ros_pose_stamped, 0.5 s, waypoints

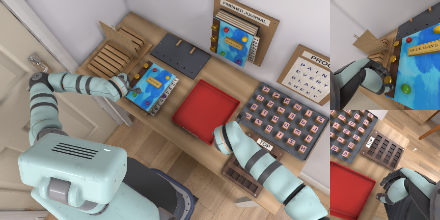R 392 -157 167, 28 65 -71, -28 -65 -70, 19, tips 12 24 104, 20 55 105, 5 56 105. L 421 284 64, 0 0 -100, -73 -69 0, 17, tips 12 -23 105, 21 -53 106, 5 -54 105. Base. Camera 163 -223 1029, 24 29 -92, 54 -83 -12
right_pose: {position: {x: 0.3922, y: -0.1572, z: 0.1672}, orientation: {x: -0.906, y: 0.187, z: -0.077, w: 0.373}}
right_gripper: {position: 0.0193}
right_thumb: {thumb_x: 0.0125, thumb_y: 0.0236, thumb_z: 0.1042}
right_index: {index_x: 0.0200, index_y: 0.0555, index_z: 0.1052}
right_middle: {middle_x: 0.0054, middle_y: 0.0556, middle_z: 0.1052}
left_pose: {position: {x: 0.4215, y: 0.2842, z: 0.0645}, orientation: {x: 0.918, y: -0.396, z: -0.001, w: 0.001}}
left_gripper: {position: 0.0175}
left_thumb: {thumb_x: 0.0119, thumb_y: -0.0234, thumb_z: 0.1046}
left_index: {index_x: 0.0205, index_y: -0.0532, index_z: 0.1057}
left_middle: {middle_x: 0.0048, middle_y: -0.0537, middle_z: 0.1050}
base: {forward: 0.0000, left: 0.0000, turn_left: 0.000}

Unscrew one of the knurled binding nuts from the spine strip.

right_pose: {position: {x: 0.3911, y: -0.1567, z: 0.1679}, orientation: {x: -0.905, y: 0.187, z: -0.078, w: 0.373}}
right_gripper: {position: 0.0198}
right_thumb: {thumb_x: 0.0123, thumb_y: 0.0234, thumb_z: 0.1043}
right_index: {index_x: 0.0202, index_y: 0.0560, index_z: 0.1055}
right_middle: {middle_x: 0.0054, middle_y: 0.0558, middle_z: 0.1053}
left_pose: {position: {x: 0.4209, y: 0.2851, z: 0.0642}, orientation: {x: 0.711, y: -0.704, z: -0.003, w: 0.003}}
left_gripper: {position: 0.0256}
left_thumb: {thumb_x: 0.0125, thumb_y: -0.0202, thumb_z: 0.1046}
left_index: {index_x: 0.0203, index_y: -0.0581, index_z: 0.1060}
left_middle: {middle_x: 0.0048, middle_y: -0.0585, middle_z: 0.1052}
